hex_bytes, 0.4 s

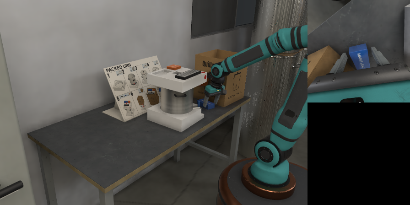R 331 615 1489, -14 97 21, -85 -1 -53, 74. Base. Camera 646, 0 38 93, 100 0 0

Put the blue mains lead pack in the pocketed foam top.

8097FE7FE8008008009FE800800800
